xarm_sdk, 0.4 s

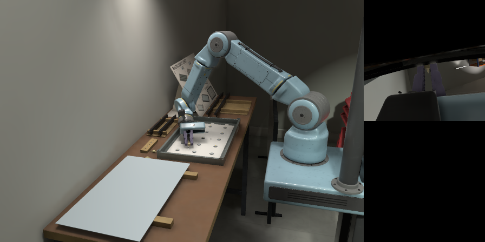R 506 -9 28, -29 79 -53, -94 -34 0, 11. Base. Camera 136 1161 583, 30 -89 -35, -95 -30 -3
arm.set_servo_cartesian([505.6, -9.4, 28.3, -179.8, 57.7, -69.7])
arm.set_gripper_position(127)
base.move(0.0, 0.0, 0.0)

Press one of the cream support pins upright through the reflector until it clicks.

arm.set_servo_cartesian([509.3, -12.1, 23.4, -179.8, 57.7, -69.7])
arm.set_gripper_position(96)
base.move(0.0, 0.1, 0.0)
